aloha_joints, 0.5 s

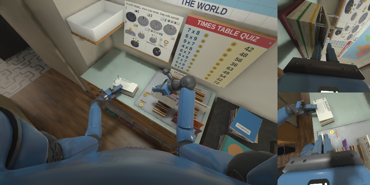R joints -2 8 118 39 -101 139, 508 -64 210, 27 62 -73, 87 -48 -9, 8. L joints 20 7 65 -81 65 -21, 588 187 82, 72 -69 1, 0 0 100, 21. Torso joints 710. Base. Camera 100 7 821, 52 4 -85, 8 -100 0
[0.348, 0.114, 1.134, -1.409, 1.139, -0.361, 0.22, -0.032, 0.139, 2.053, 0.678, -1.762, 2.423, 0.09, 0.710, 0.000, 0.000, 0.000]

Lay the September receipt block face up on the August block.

[0.234, 0.027, 1.181, -1.189, 1.299, -0.641, 0.34, -0.017, 0.235, 1.931, 0.905, -1.744, 2.638, 0.00, 0.710, 0.000, 0.000, 0.000]
